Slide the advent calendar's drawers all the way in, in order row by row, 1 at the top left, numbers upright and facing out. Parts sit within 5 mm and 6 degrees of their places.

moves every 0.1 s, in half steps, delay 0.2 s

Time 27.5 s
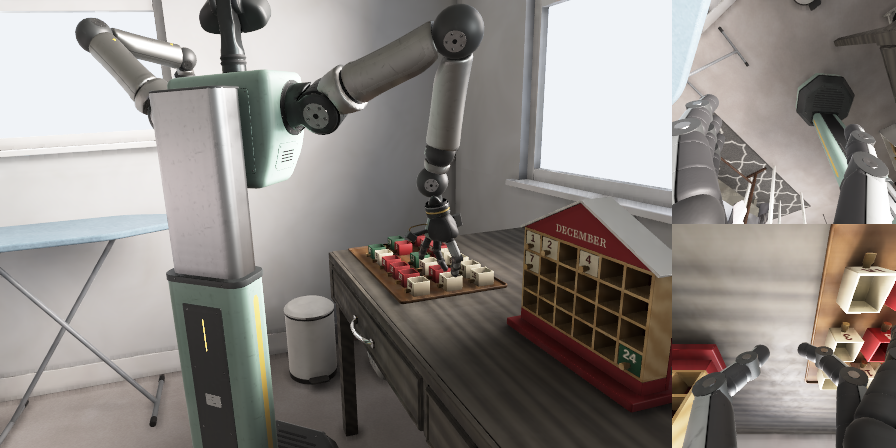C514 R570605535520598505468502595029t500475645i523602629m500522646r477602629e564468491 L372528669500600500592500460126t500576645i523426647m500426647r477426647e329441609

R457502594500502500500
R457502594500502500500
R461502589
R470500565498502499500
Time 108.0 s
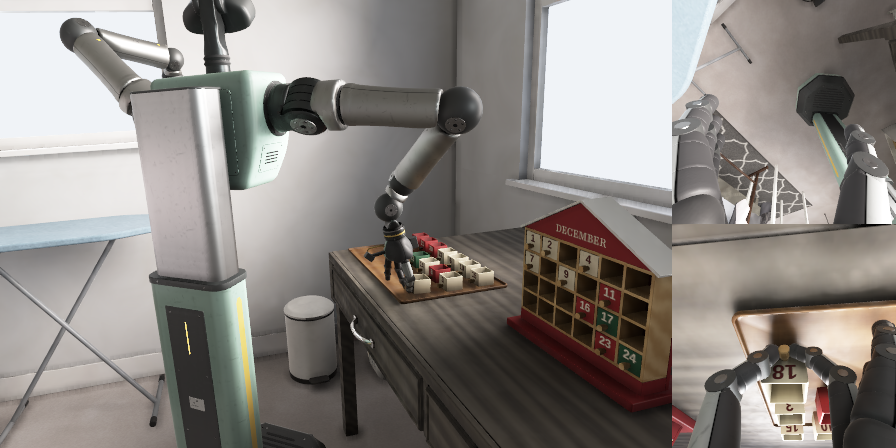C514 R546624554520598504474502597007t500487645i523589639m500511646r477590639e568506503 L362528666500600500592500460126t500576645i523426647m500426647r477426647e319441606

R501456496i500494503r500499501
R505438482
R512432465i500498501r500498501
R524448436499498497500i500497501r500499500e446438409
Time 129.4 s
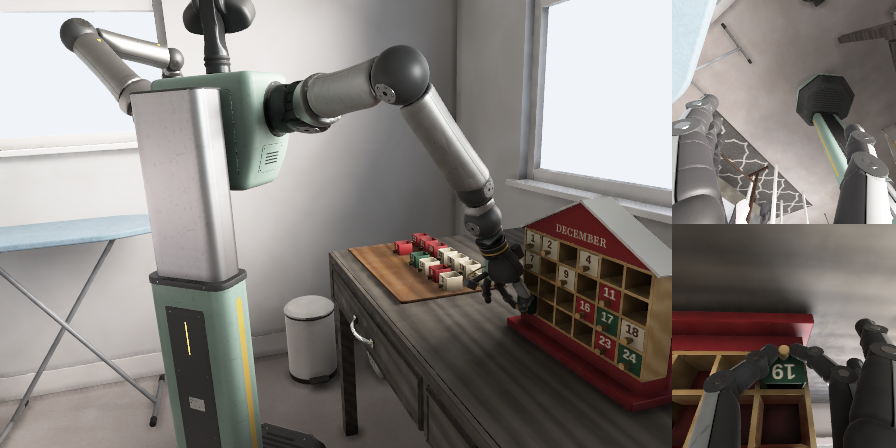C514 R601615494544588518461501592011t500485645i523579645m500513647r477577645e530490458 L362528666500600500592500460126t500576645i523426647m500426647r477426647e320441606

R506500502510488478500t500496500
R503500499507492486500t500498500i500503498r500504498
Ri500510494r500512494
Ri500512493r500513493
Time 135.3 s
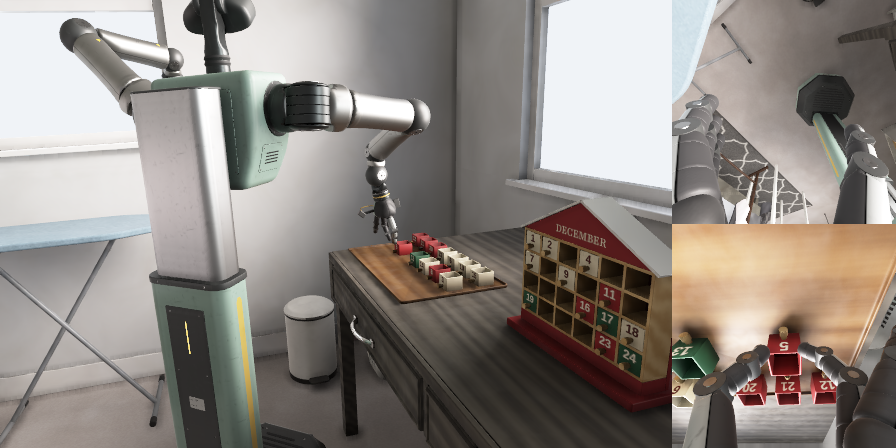C514 R547615646521598504474502596029t500476645i523603629m500522647r477601631e556510584 L362528666500600500592500460126t500576645i523426647m500426647r477426647e319441605

R511556498t500505500
R506536499t500505500m500494500
R502518497t500505500m500494500
Rt500505500m500494500
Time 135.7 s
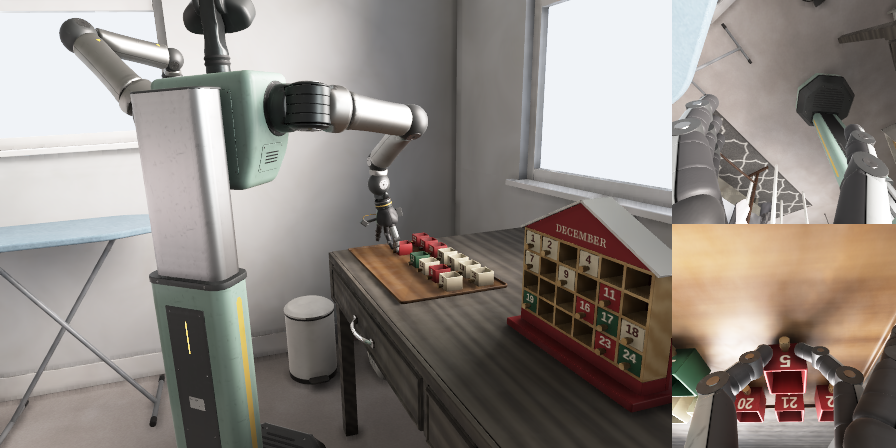C514 R549625646521598503474502596020t500480645i523603629m500517647r477600631e554515585 L362528667500600500592500460126t500576645i523426647m500426647r477426647e319441605

Rt500505500m500495500
Rt500505500m500494500
Rt500501500m500497500
Rt500508496i500499501m500487494r500501499
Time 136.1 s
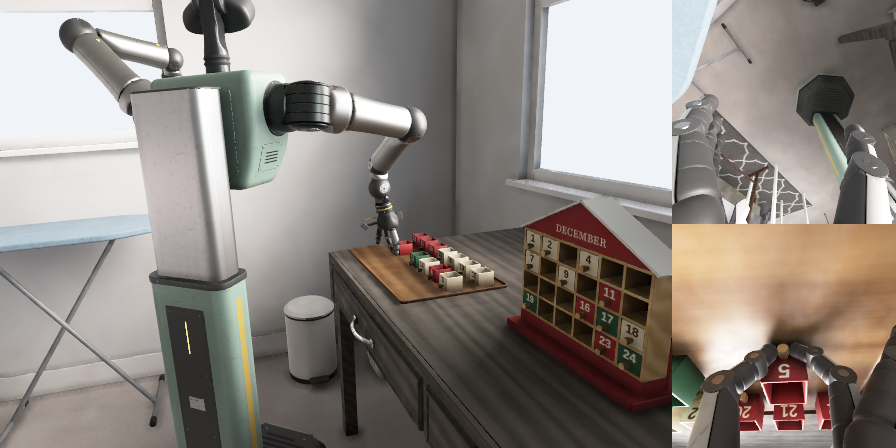C514 R549626646521598504474502596010t500485645i523603629m500513647r477600631e554515585 L362528666500600500592500460126t500576645i523426647m500426647r477426647e319441605

Rt500516492i500496504m500475486r500498502
R501500496t500523488i500494505m500467479r500495504
R501490498t500521489i500493506m500468481r500493505
R501482498t500519491i500494505m500472484r500493505
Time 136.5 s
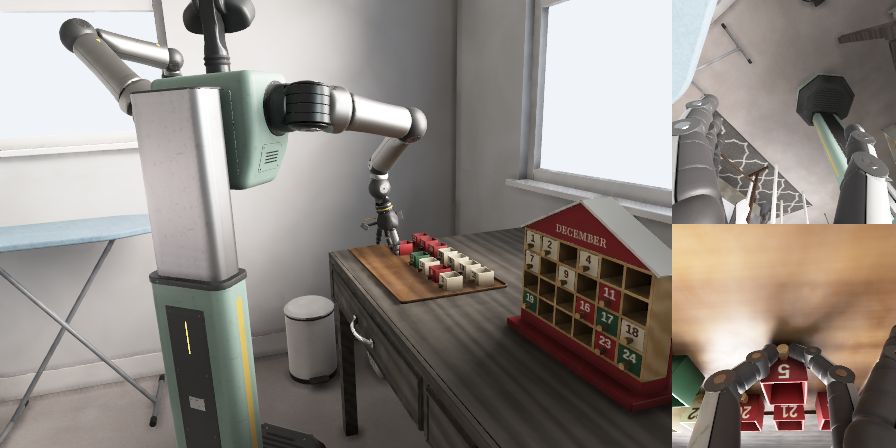C514 R549626646521598504474502596006t500486644i523601631m500510646r477599633e554516585 L362528667500600500592500460126t500576645i523426647m500426647r477426647e319441605

R501484498t500513495i500494505m500480491r500493505
Rt500509497i500493505m500485494r500493504
Rr500493504
Rr500494503
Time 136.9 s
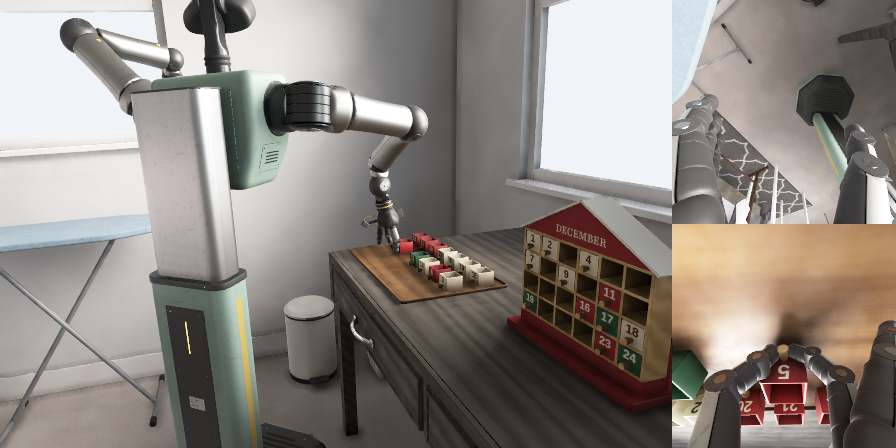C514 R549624646521598504474502596006t500487644i523593637m500510646r477591639e555514585 L362528667500600500592500460126t500576645i523426647m500426647r477426647e319441605

R499496497t500510496i500497502r500494503
R499478497i500497502r500494503
R501456496r500494503
R503436485
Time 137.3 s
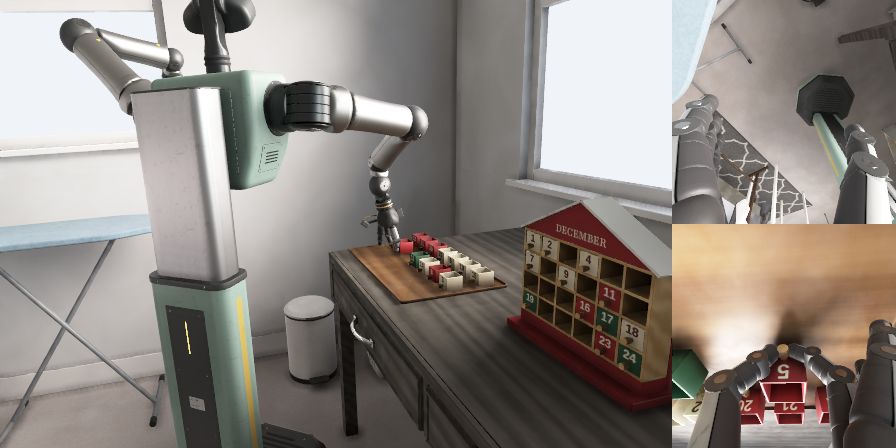C514 R549623646521598504474502596007t500486645i523589640m500511646r477583643e555513584 L362528667500600500592500460126t500576645i523426647m500426647r477426647e319441605

R505430467
R513440439e536464447
R518460413499498497500t500512494m500482491e541472429
R521474398t500514493m500478489e540478421
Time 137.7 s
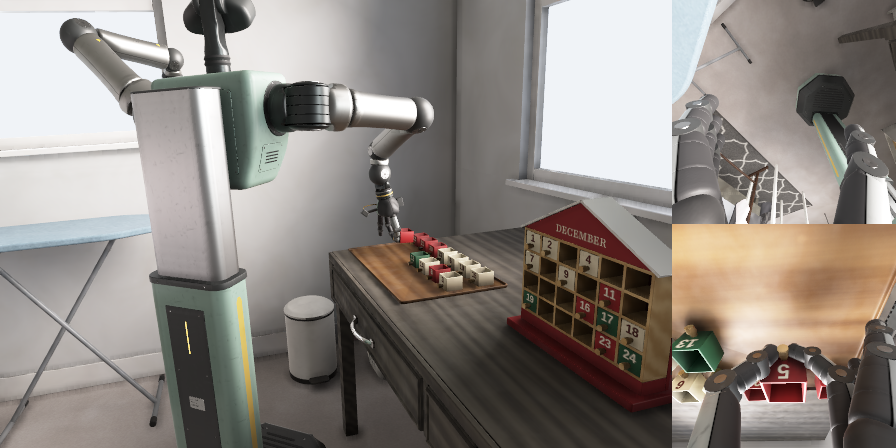C514 R550610641521598504474501596007t500486645i523587641m500511646r477579645e561506576 L362528667500600500592500460126t500576645i523426647m500426647r477426647e319441605

R521484398499498497500t500510496m500485493r500499500
R518486399499498497500t500512495m500482491
R518486399499498497500t500509496m500485493
R520488400499498497500
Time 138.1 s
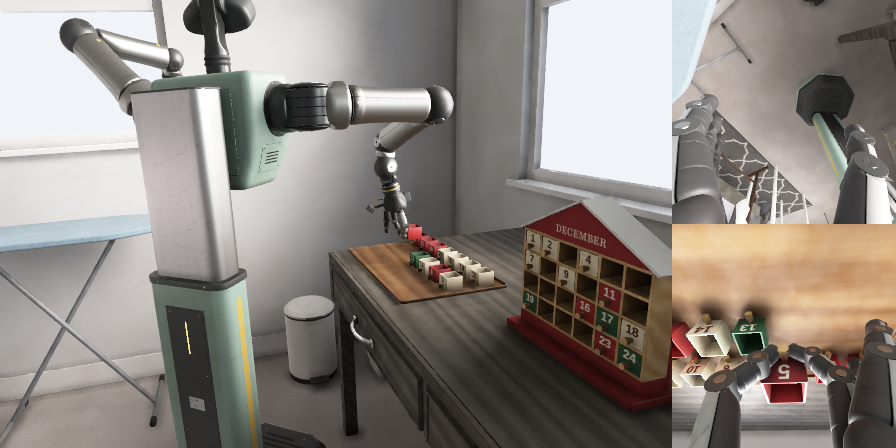C514 R554605619523597505472502596006t500486644i523587641m500511646r477578645e570502557 L362528666500600500592500460126t500576645i523426647m500426647r477426647e319441605

R520486397499498497500
R520486397
R521486395499498497500
R521486395
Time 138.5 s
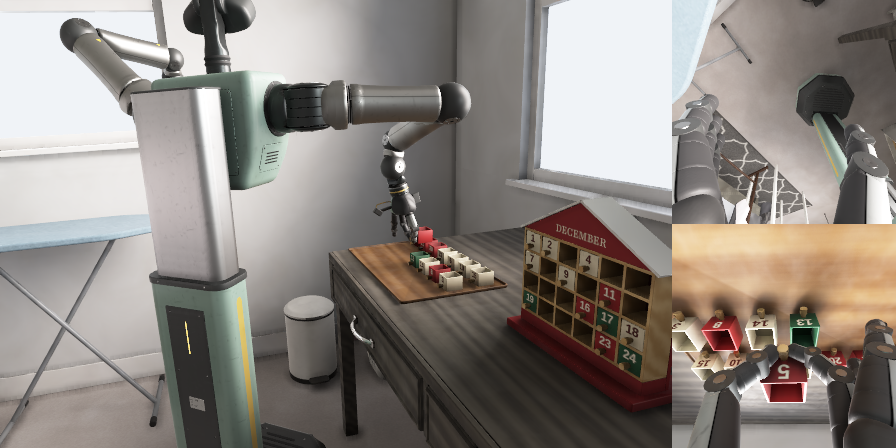C514 R558602598524597505471502596007t500486644i523587641m500511646r477577645e573502533 L362528666500600500592500460126t500576645i523426647m500426647r477426647e319441605

R520486397499498497500
R518486399499498497500
R518486399499498497500
R520486397499498497500e439508369
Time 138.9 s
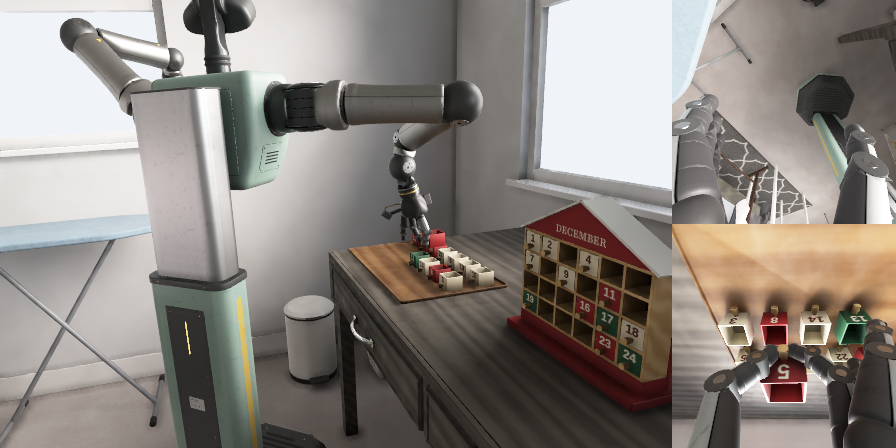C514 R563600575526596506469502595007t500486644i523587641m500511646r477577645e569503505 L363528666500600500592500460126t500576645i523426647m500426647r477426647e319441606

R517486398501498498500e423504372
R516486399501498498500e414494381
R518486396499498497500
R520486397499498497500
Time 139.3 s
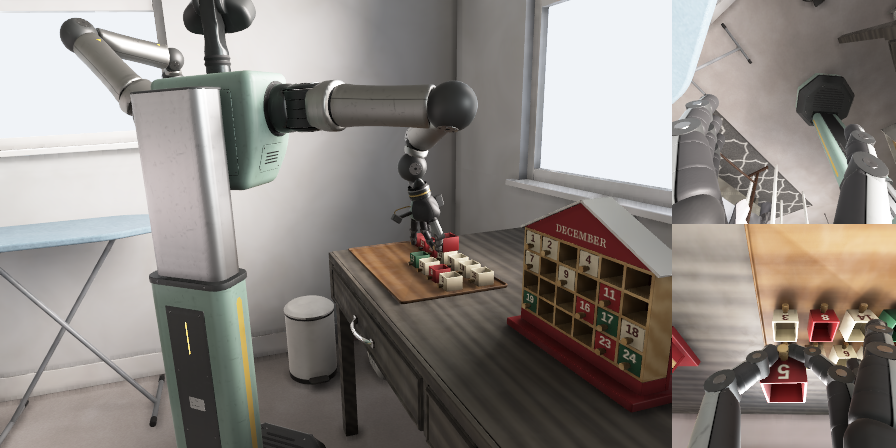C514 R567597556527596507468502595007t500486644i523587641m500511646r477577645e558504483 L363528666500600500592500460126t500576645i523426647m500426647r477426647e319441606

R520484397499498497500e390494410
R520484397501498496500e383496423
R518486396501498496500e385494438
R517486398499496497500e397488452
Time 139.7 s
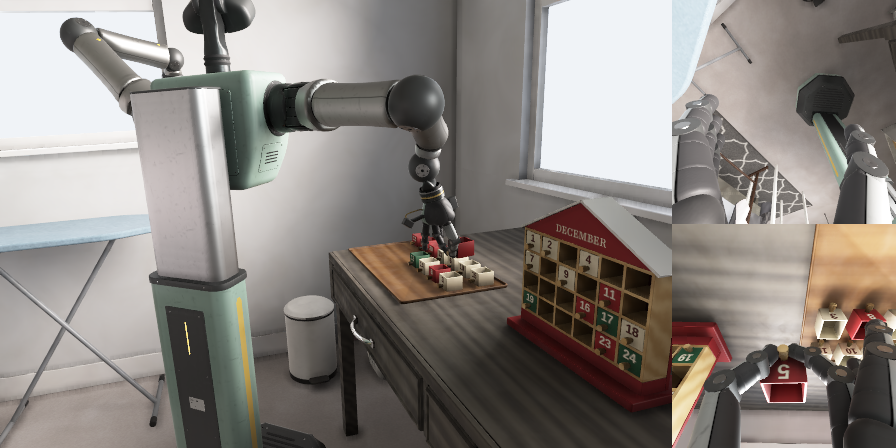C514 R572594531529595507466503594007t500486644i523587641m500511646r477577645e529501457 L363528666500600500592500460126t500576645i523426647m500426647r477426647e319441606

R519486401e418456471
R520488407501498498500e441430484 Le500500500
R520488417e468404500
R520490417499498497500e495372521
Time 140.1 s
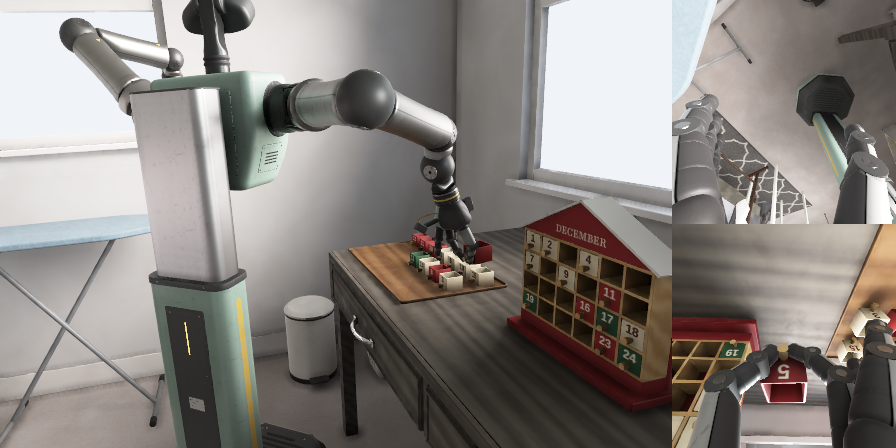C514 R576592512530595508465503593007t500486644i523587641m500511646r477577645e514497450 L362528666500600500592500460126t500576645i523426647m500426647r477426647e320441606

R519490411501498496500e512366540
R523486407502498497500t500513494m500480490e515392542
R524484400502498497500t500511495m500483492e514424536
R524486400t500510496m500485493e509454526
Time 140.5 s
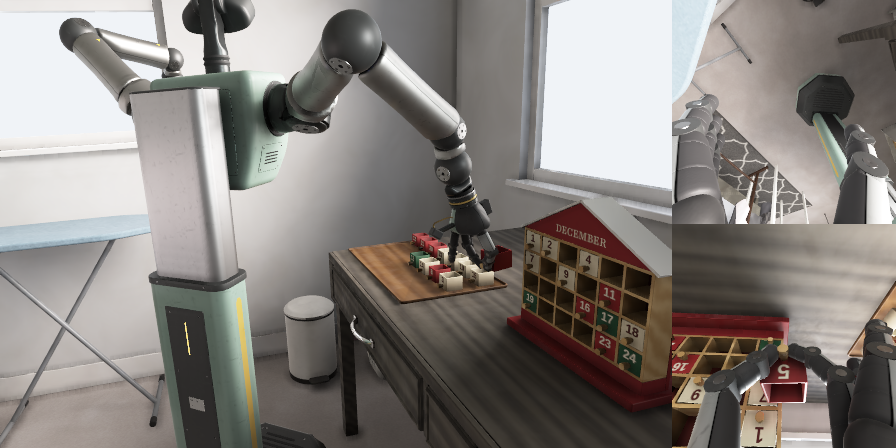C514 R581589493532594509463504593007t500486644i523587641m500511646r477577645e511472454 L362528666500600500592500460126t500576645i523426647m500426647r477426647e320441606

R524486400499498497500e517468524
R524488400501498496500e530472528
R523488402502498497500e540478530
R523486402501498498500e544492525
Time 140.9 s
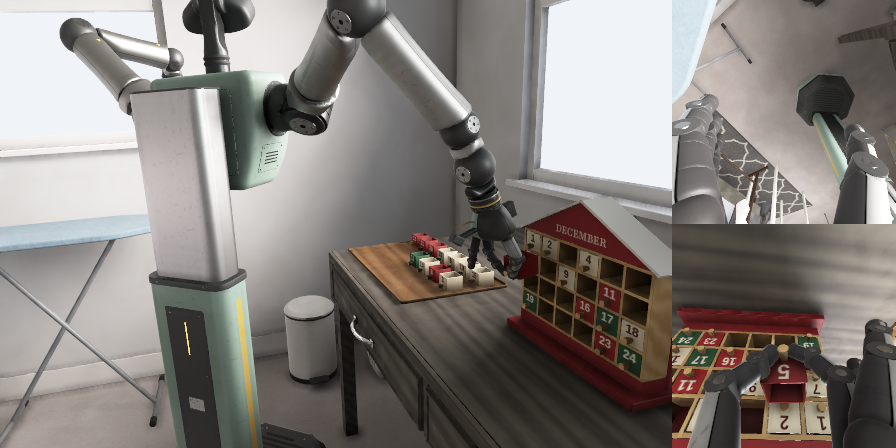C514 R587586468534594510462504592007t500486644i523587641m500511646r477577645e516458462 L362528666500600500592500460126t500576645i523426647m500426647r477426647e319441606

R524486400499498497500e529510508
R527486407499498497500
R528488420501498496500
R531490441
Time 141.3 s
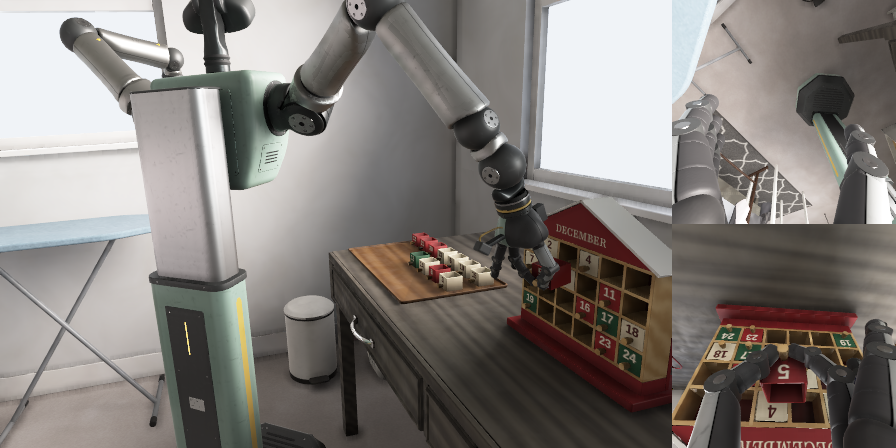C514 R593583447535593512460504592007t500486644i523587641m500511646r477577645e523459465 L363528666500600500592500460126t500576645i523426647m500426647r477426647e319441606

R534494468
R530496491
R516498501
hold
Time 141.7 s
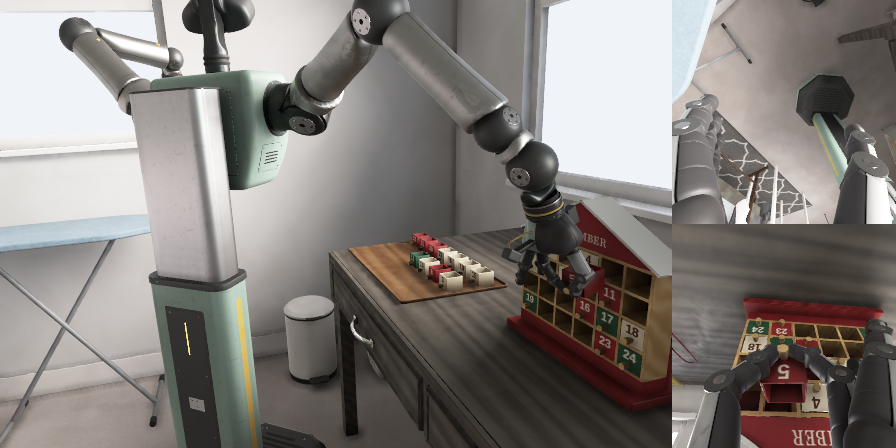C514 R599582436536592513459503591007t500486644i523587641m500511646r477577645e525464463 L362528666500600500592500460126t500576645i523426647m500426647r477426647e319441606

hold
hold
hold
hold
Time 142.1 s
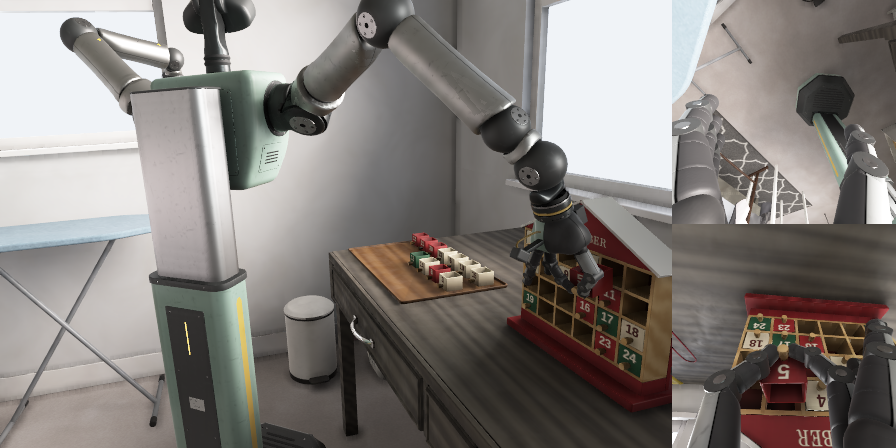C514 R602582436536592512460504591007t500486644i523587641m500511646r477577645e526465463 L363528666500600500592500460126t500576645i523426647m500426647r477426647e320441606

R496498502
hold
hold
hold
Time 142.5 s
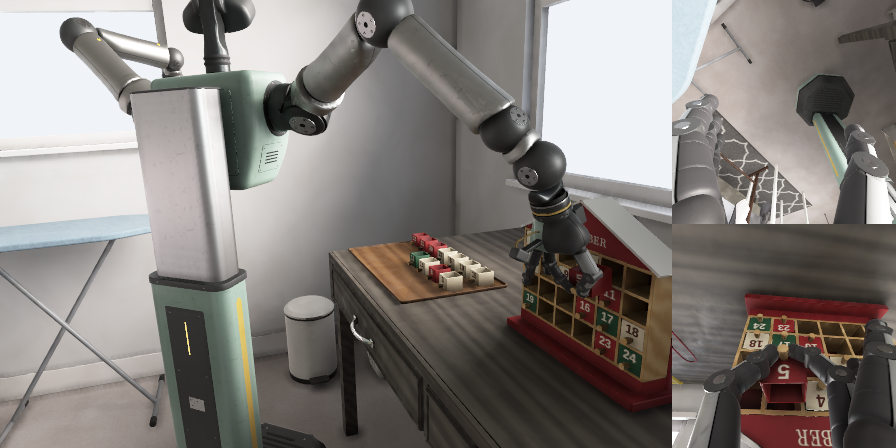C514 R601582437536592512460504591007t500486644i523587641m500511646r477577645e526464463 L363528666500600500592500460126t500576645i523426647m500426647r477426647e320441606

R508496503499498497500
R517492504502498494500
R518494505
R515498503
R511506498
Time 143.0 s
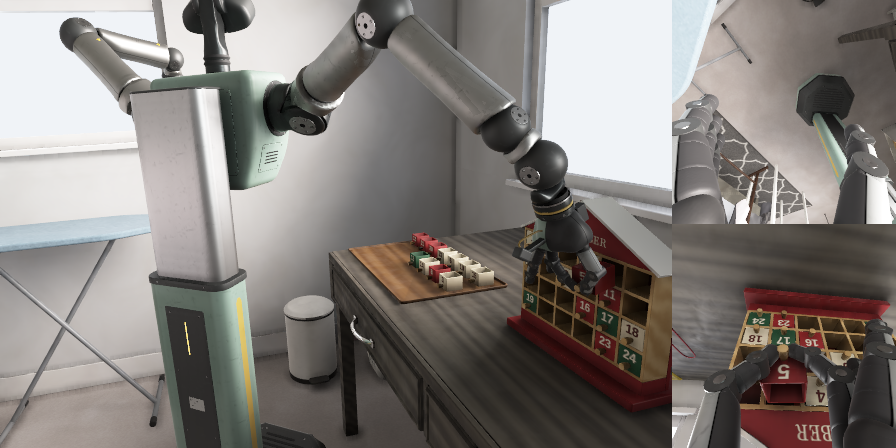C514 R604581437538591513459504591007t500486644i523587641m500511646r477577645e526465463 L363528666500600500592500460126t500576645i523426647m500426647r477426647e320441606

R507508493
R506504495499500502500
R506498502498502503500
R508492510496510509500
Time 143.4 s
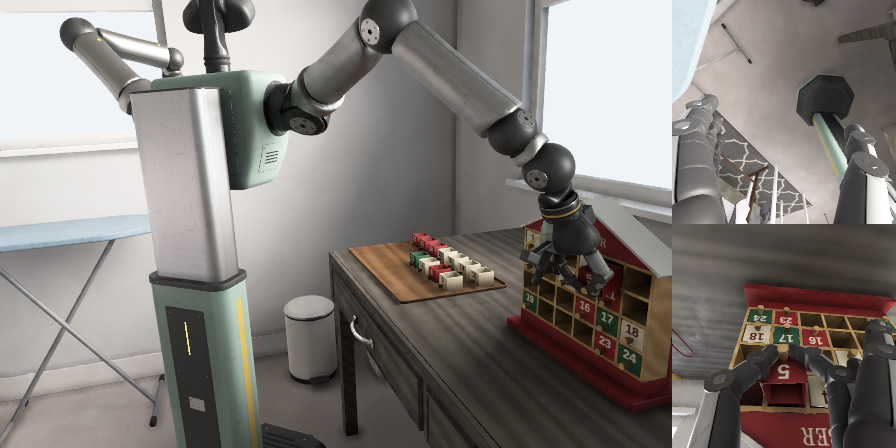C514 R606582436538592513459504591007t500486644i523587641m500511646r477577645e528467463 L363528666500600500592500460126t500576645i523426647m500426647r477426647e320441606

R510488517494516513500
R513486521494518515500
R512486518494516515500
R508490510
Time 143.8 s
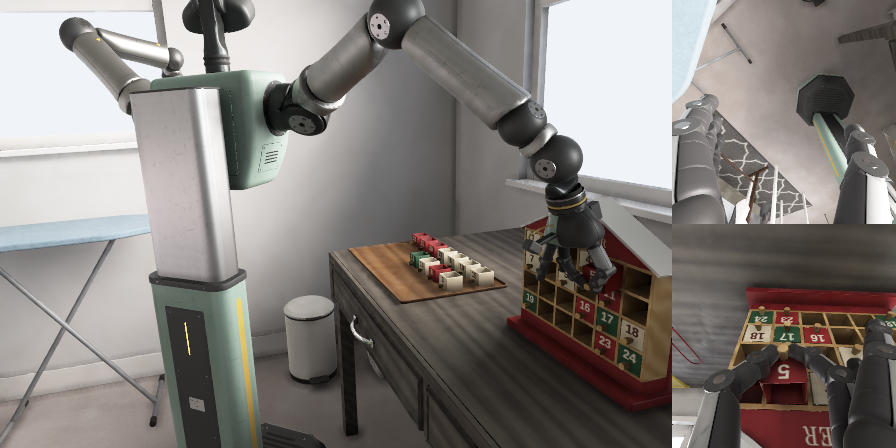C514 R609580439531595506468504594007t500486644i523587641m500511646r477577645e533464468 L362528666500600500592500460126t500576645i523426647m500426647r477426647e319441606

R503496502499502504500
hold
hold
R502496501505496489500t500507497m500489495
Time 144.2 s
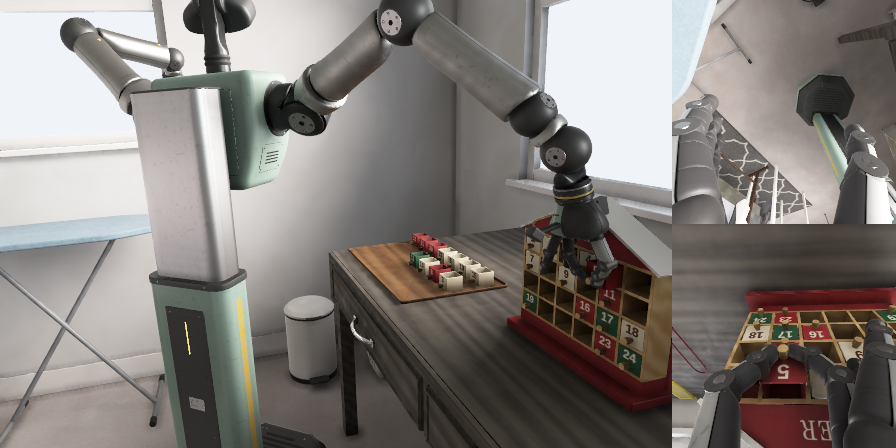C514 R610579440526596504471504596007t500486644i523587641m500511646r477577645e536463471 L363528666500600500592500460126t500576645i523426647m500426647r477426647e320441606

R508496503509490480500t500502499m500496498
R511498502511488476500t500499500m500501500
R513498502513486477500
R515500503514486476500t500499500
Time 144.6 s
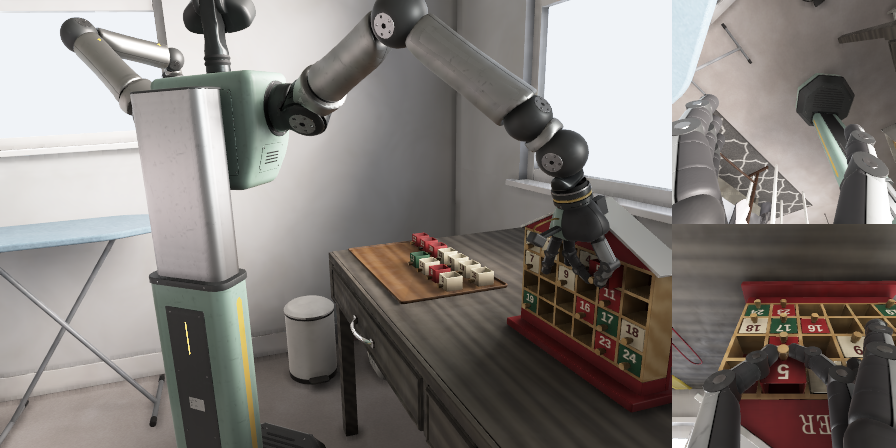C514 R612579441537592511466502594009t500485644i523587641m500512646r477577645e531466466 L363528666500600500592500460126t500576645i523426647m500426647r477426647e320441606

R515500503514486473500t500499500m500501500
R511498502514486473500t500497500m500503500
R504498501511488476500t500496500m500504500
R501498498506494487500t500496500
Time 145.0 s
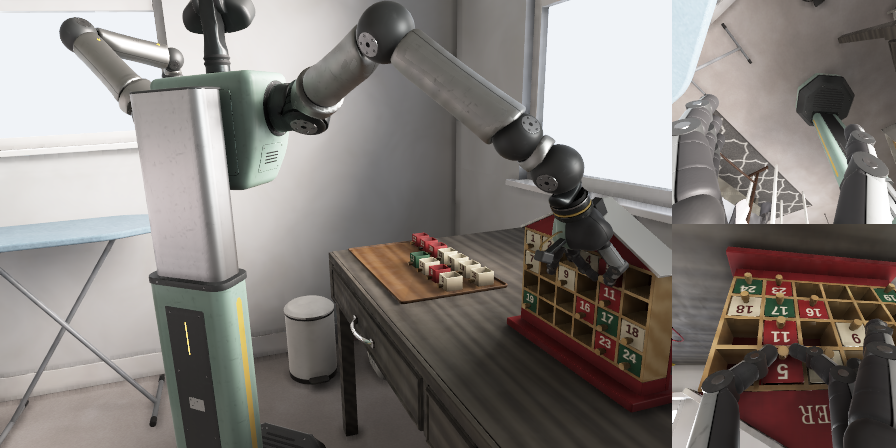C514 R616579442551582525456500590012t500483645i523587641m500513647r477577645e524474458 L363528666500600500592500460126t500576645i523426647m500426647r477426647e319441606

R500500500503498495500t500498500i500507495m500503500r500511494
Ri500508494r500515492
Ri500508494r500514492
Ri500506496
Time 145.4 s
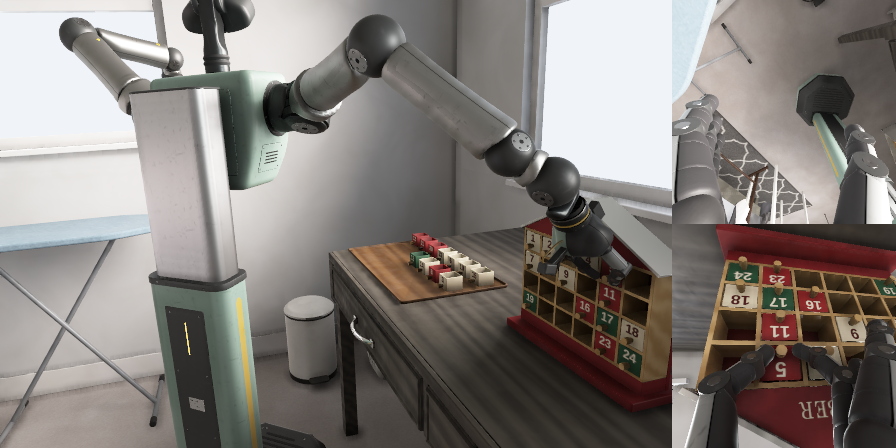C514 R616579442555578529454500589018t500481645i523591639m500517647r477585641e521477456 L362528666500600500592500460126t500576645i523426647m500426647r477426647e319441606

hold
R500496500r500502499
R502496501
hold
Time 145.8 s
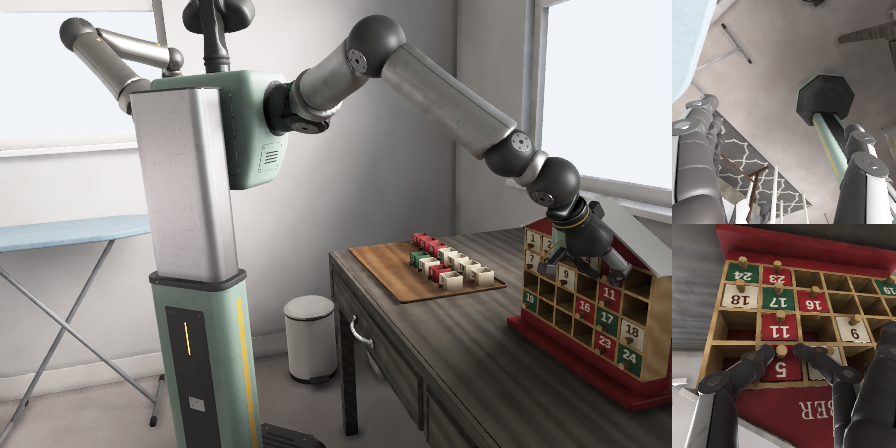C514 R616579442555578529454500589019t500481645i523597634m500517647r477592637e521477456 L362528666500600500592500460126t500576645i523426647m500426647r477426647e320441606

hold
R473498496t500498501i500501499m500502500r500502499
R446500497t500494501i500503497m500505500r500505496
R434504523498502503500i500505496r500506495
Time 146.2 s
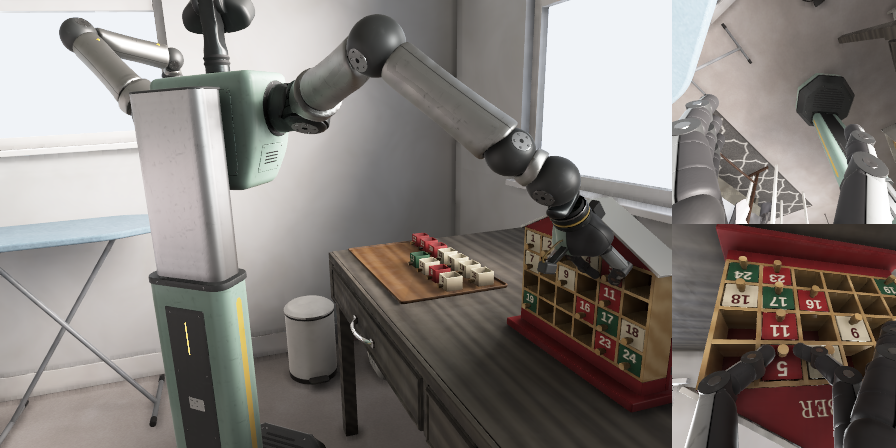C514 R614579442555578529454500589019t500481645i523597634m500518647r477594636e520476456 L363528666500600500592500460126t500576645i523426647m500426647r477426647e319441606

R437510556497502505500t500496500r500506495
R450514584495502507500i500503497e501446523
R462516598497502508500i500501499e535442541
R470518603497504508500i500501499r500501499e551446549
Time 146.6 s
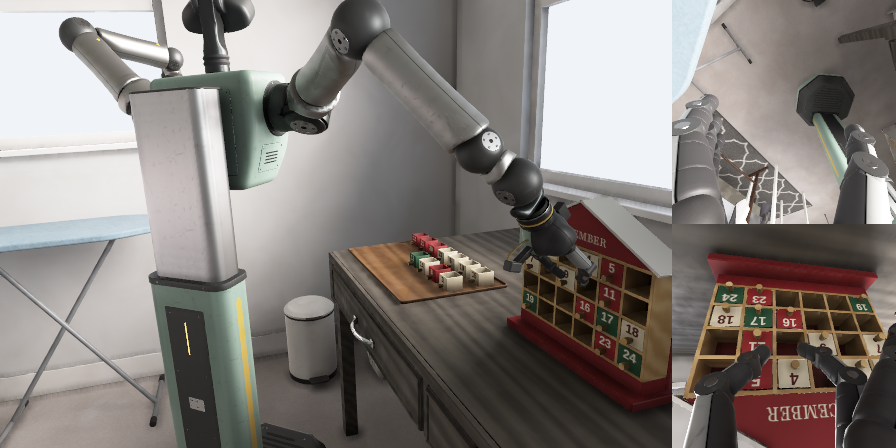C514 R603581449554580527455500589028t500476645i523601630m500522647r477600631e515470456 L362528666500600501592500460126t500576645i523426647m500426647r477426647e320441606

R472518602497504508500r500501499e556454553
R470518601497504508500e544466545
R469518598498504506500e529478532
R467516601498502506500e522486525
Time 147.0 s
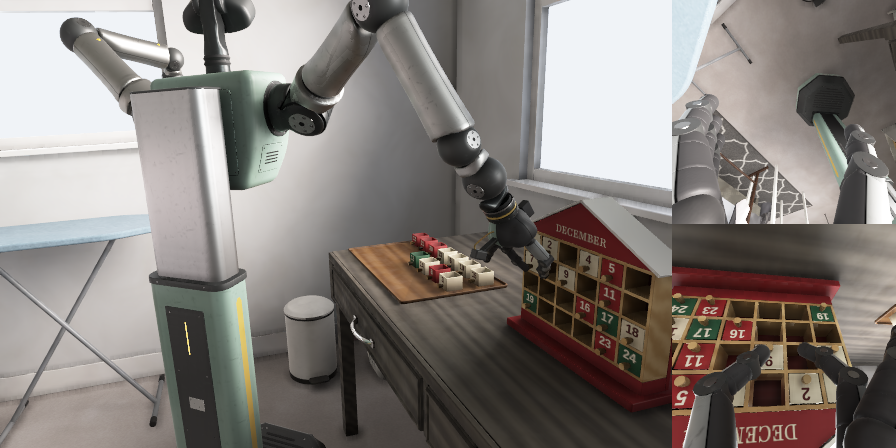C514 R596584471550583523458501591029t500476645i523602629m500522647r477602630e524458466 L363528666500600500592500460126t500576645i523426647m500426647r477426647e320441606

R468516599497502508500e523490520
R469516598497504508500
R470516601497504508500
R471516599497504508500
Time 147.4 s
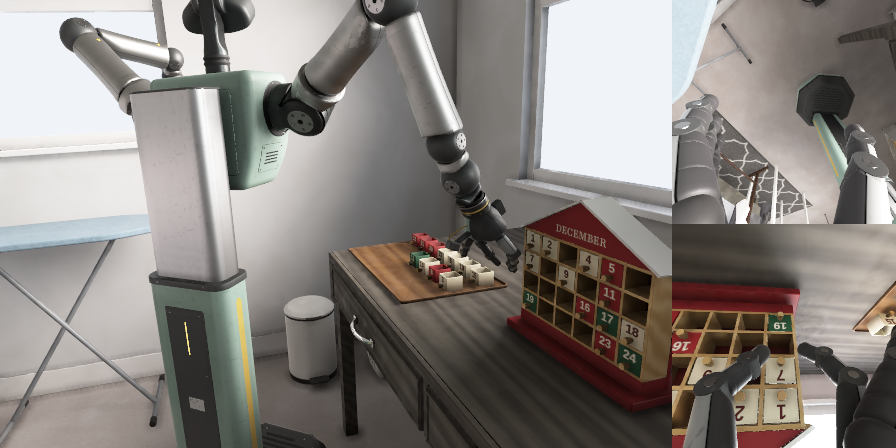C514 R588589496546587519461500592029t500476645i523602629m500522647r477602629e531454473 L362528666500600500592500460126t500576645i523426647m500426647r477426647e319441606

R470516601498502506500
R470516601498502506500
R471516599497504508500
R472516602497504508500
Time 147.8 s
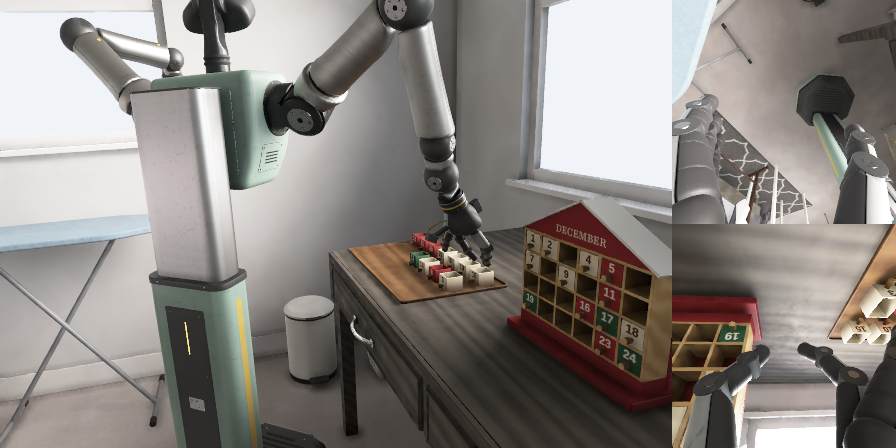C514 R582592517542589516463500593029t500476645i523602629m500522647r477602629e539457478 L362528666500600500592500460126t500576645i523426647m500426647r477426647e319441606

R473516600497504508500
R471516599497504508500
R472516597495504507500
R471516599495504507500
